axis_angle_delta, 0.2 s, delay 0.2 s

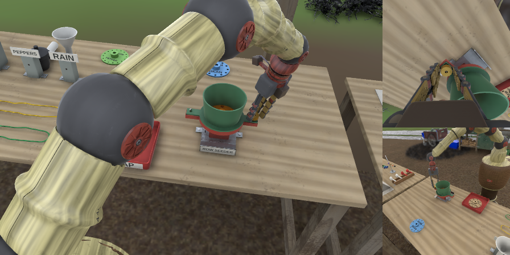R 671 -437 115, 16 13 -98, -64 77 0, 36. Camera -123 -202 829, 71 -3 -71, 2 -100 5

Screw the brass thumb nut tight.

position: 0.2 0.0 -0.2; rotation: 0.00 0.00 1.00 48.8
